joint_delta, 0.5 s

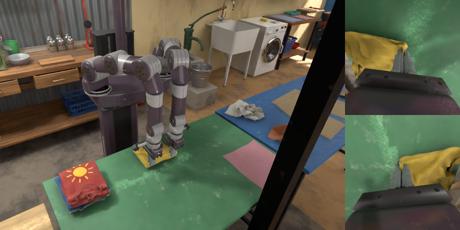R joints -20 65 5 109 15 8 -85, 368 -72 842, -10 0 -99, -99 -1 10, 7. L joints -22 57 20 98 13 10 -81, 370 54 844, -9 -1 -100, 100 0 -9, 6. Torso joints 820. Base. Camera 1123 -555 1709, -66 52 -55, 59 81 6

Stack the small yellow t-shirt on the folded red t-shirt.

R501407484564444540557493 L499408481570446537556494
